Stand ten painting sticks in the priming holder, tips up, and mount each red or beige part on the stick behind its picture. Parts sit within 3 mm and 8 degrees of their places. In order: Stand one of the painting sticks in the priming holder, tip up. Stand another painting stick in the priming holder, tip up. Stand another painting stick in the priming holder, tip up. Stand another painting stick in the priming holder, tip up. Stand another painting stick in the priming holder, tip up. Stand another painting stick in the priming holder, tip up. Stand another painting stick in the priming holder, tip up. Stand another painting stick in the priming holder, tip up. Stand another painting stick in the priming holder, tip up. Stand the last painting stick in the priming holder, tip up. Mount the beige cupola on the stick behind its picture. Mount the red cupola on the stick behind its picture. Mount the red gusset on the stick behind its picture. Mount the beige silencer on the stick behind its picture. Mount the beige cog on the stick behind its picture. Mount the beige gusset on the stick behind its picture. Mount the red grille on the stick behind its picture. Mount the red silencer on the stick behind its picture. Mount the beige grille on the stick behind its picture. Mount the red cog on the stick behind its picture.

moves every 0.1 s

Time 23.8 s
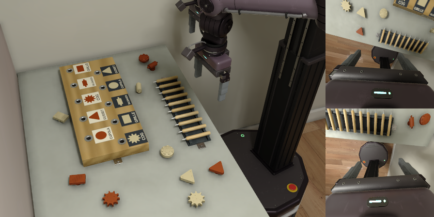C544 R532698542500600500450500587110e585657614 L532688467500600500450500587110e587596423

R501500501 L501499501
B500500497
B500500490
B501500481
R500499501 B502500471
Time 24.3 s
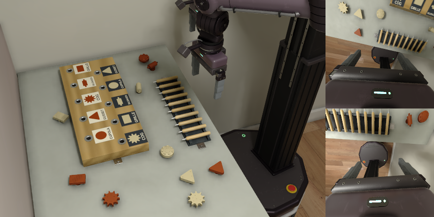C544 R531698545500600500454500589110e587657614 L529688470500600500454500589110e583596424

B502500462
B502500454
B503501446
B503501440
B503500434
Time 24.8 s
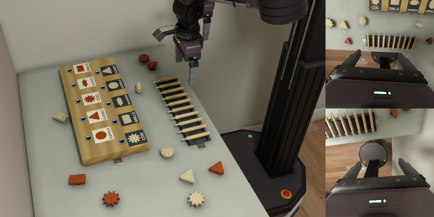C544 R531698559500600500473500596110e598657616 L514688486500600500473500596110e559596430

B503500429
B504500424
B504500422
B504500421
B504501421
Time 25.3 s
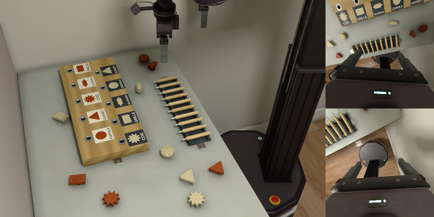C544 R536698580500600500502500600110e617657615 L498688515500600500502500600110e526596448

B504501421
B504500423
B503500427
B503500431
B503500436
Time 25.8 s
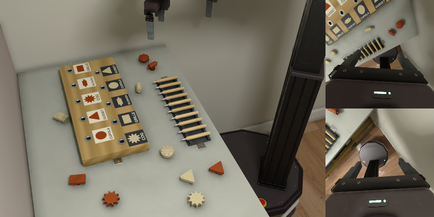C544 R546698598500600500530500595110e634657609 L492688547500600500530500595110e499596475

B503501442
B502501450
B502500458
B502500466
B501500475
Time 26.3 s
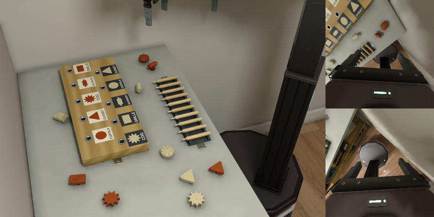C544 R555698607500600500545500589110e644657603 L492688565500600500545500589110e487596495

B501500485
B501500494
hold
hold
hold
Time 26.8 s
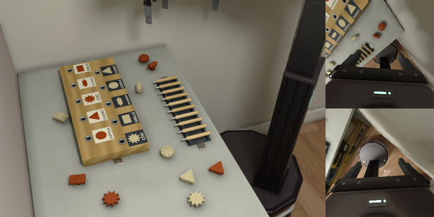C544 R555698608500600500547500588110e645657602 L492688567500600500547500588110e485596498

hold
hold
R501502500 L501501500
R501507500e498509499 L501507500e500508501
R501513500e498515499 L501513500e500514501
R501513499e498516499 L501513499e500514501
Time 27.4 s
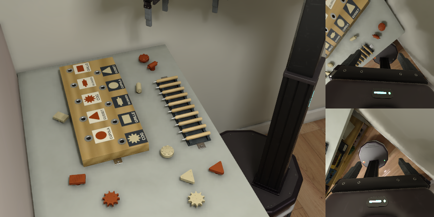C544 R555701608500600500547500588110e645660601 L492692567500600500547500588110e485600498

R501507499e498510500 L501506500e500508501
R501501500
hold
hold
hold
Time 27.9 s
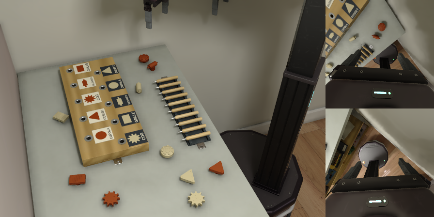C544 R555703608500600500547500588110e645662602 L492693567500600500547500588110e485601498

L502505496499498499460
L503510491498496497460
L504514488497493494460
L505516486497490491500
L506518484496488490500
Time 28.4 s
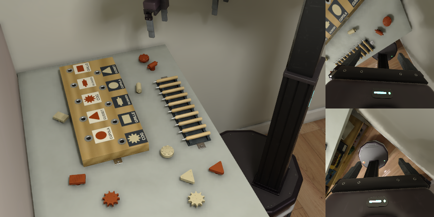C544 R555703608500600500547500588110e645662602 L494700562511599496535500594110e485605497

L506519484496487489500
L507520485497487488460
L507520485497487488460
L506519484498488488460
L506519485499488488462
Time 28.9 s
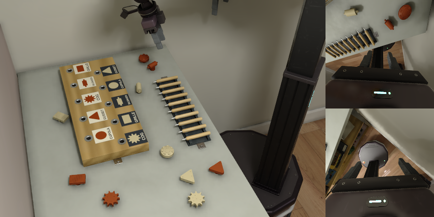C544 R555703608500600500547500588110e645662601 L497711553535594496512500599039e487612493

L506519486499487488500
L506519487499487488500
L506519487500487488500
L506519487501487488500e505511495
L505519488502487488500
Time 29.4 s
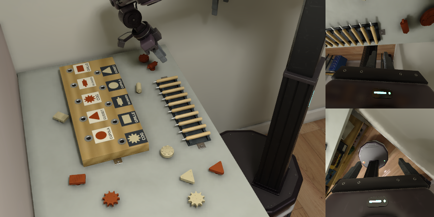C544 R555703608500600500547500588110e645662602 L500723546555583508487500599022e490619489

L505518489502487488500
L505518490502488489500
L504517492503489491500
L504514494502492494500
L503511496501495496500
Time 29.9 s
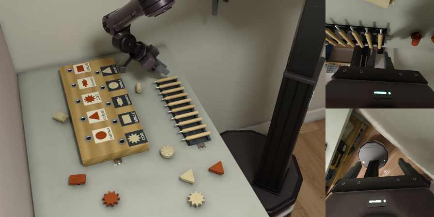C544 R555703608500600500547500588110e645662601 L501732541566572523468500595022e494627488

L502508498
L501505499
L501502501
L501500500500500500500
hold
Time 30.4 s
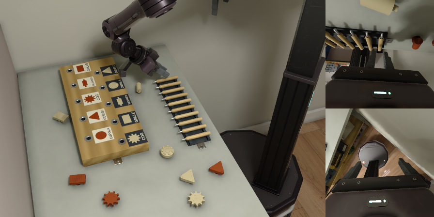C544 R555703608500600500547500588110e645662602 L501734541567571524467500594022e494629490

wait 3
L502499501
L503499501
hold
hold
L501499500
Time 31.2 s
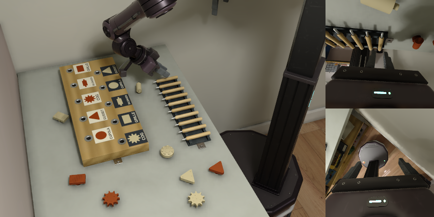C544 R555703608500600500547500588110e645662601 L502734541567571524467500594022e494629490

hold
L501500500
L500504500
L500510500
L500515500
L501517500
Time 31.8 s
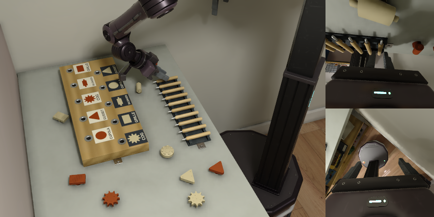C544 R555703608500600500547500588110e645663602 L501739541567571524467500594022e495632494

L501513500
L501507500
L501503500
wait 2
L502499500500500500478
hold
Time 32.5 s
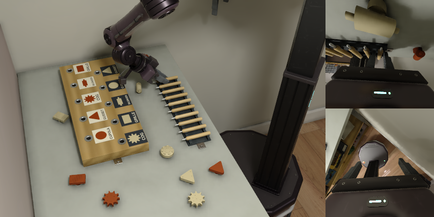C544 R555703608500600500547500588110e645662602 L501742541567571524467500594022e496634498

hold
hold
hold
hold
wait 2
L500489501
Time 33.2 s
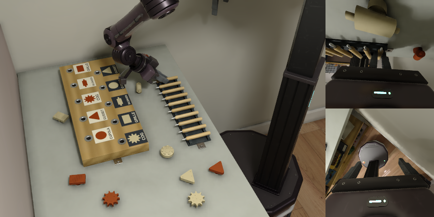C544 R555703608500600500547500588110e645662601 L501742541567571524467500594011e496634498

L498479501500500502500
L489476500498501506500
L480478501496502511500e492478486
L472482502495503515500e492478491
L467486503494503517500e493481496
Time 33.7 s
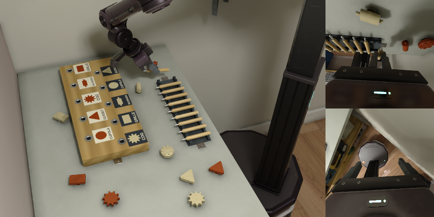C544 R555703608500600500547500588110e645662601 L490731541553583517470500595011e493625489

L465489504494502518500
L464491504495503518500
L463492503495503519500
L463493503495503519500
L463493503495502518500
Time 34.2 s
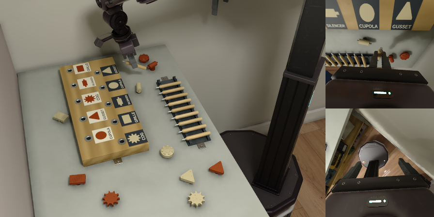C544 R555703608500600500547500588110e645662602 L470727543522597506475500597011e490618488

L463493503495502518500
L462494504496503519500e496492508
L462495504496503519500e497497509
L462494504496503519500e499502507
L463494503496503519500
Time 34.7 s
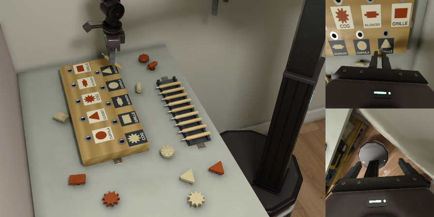C544 R555703608500600500547500588110e645662602 L448724545487599497480500598011e488616492

L462494504496503519500
L462495504497503519500
L462495505497503519500
L462495504497502519500
L462496504497502519500e499501516
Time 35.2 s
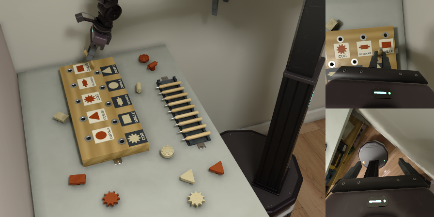C544 R555703608500600500547500588110e645662602 L426722547453588493484500599011e488617497

L463497504497503519500
L464497506498503518500
L468499505499503516500
L476503503499502512500e506516511
L484506502499501507500
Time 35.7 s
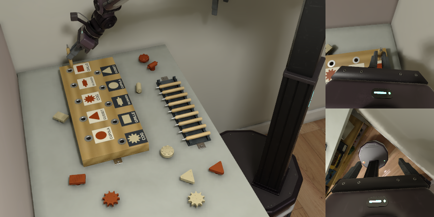C544 R555703608500600500547500588110e645662602 L409722549431572492489500599011e489621504

L492507501
L499505500
L502503499
hold
hold
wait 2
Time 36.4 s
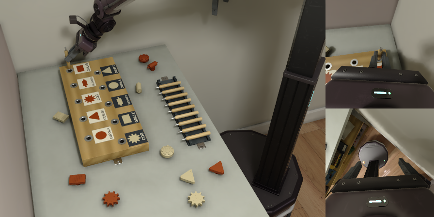C544 R555703608500600500547500588110e645662602 L407725549430571492489500599011e490624507

L502502500
L502505499
L502508499
L502511499
L502513500
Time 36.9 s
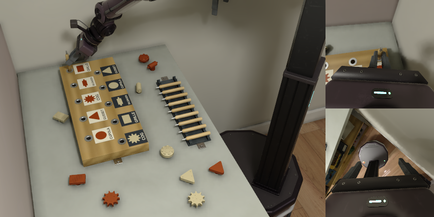C544 R555703608500600500547500588110e645662602 L407729549430571492489500599011e492627509

L501513500
L501511500
L502507500
L502503500
hold
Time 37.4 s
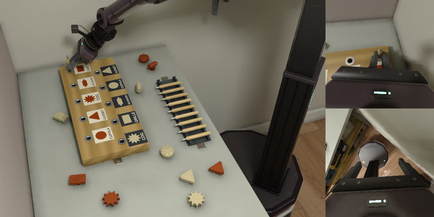C544 R555703608500600500547500588110e645662602 L407734549430571492489500599011e494631513

hold
hold
L502500500500500500511
hold
hold
hold
